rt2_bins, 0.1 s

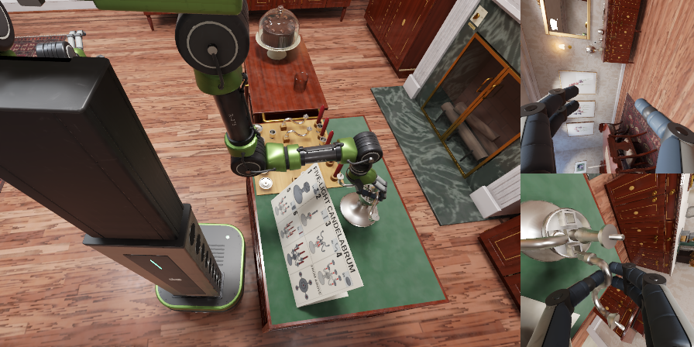R 66 -719 1005, -26 -67 -70, -21 -67 72, 4, tips 0 -11 145, 12 10 146, -12 11 146. L 501 325 1233, 95 24 -18, -17 -4 -98, 80, tips 0 49 146, 12 -48 147, -12 -48 147. Base. Camera -368 -304 1817, 53 -1 -85, 2 -100 2

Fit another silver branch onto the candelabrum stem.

0 129 128 127 127 130 128 255 128 128 128 128 128 128 128 128 128 128 128 128 128 128 128 93 128 128 128 128 128 128 128 128 128 128 128 128
